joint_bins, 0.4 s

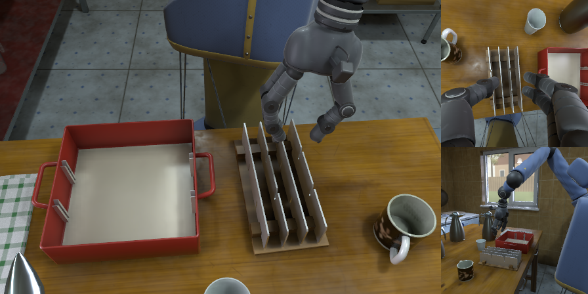R joints 147 -6 -110 115 -58 28 -77, 550 204 234, 31 -10 -95, 23 -96 18, 45, tips 0 -41 177, 15 27 178, -15 27 178. Torso joints 561. Camera 961 178 714, -57 -14 -81, -25 97 1

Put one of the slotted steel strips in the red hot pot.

100 118 131 111 142 151 116 31 128 140 128 128 124 128 128 124 128 128
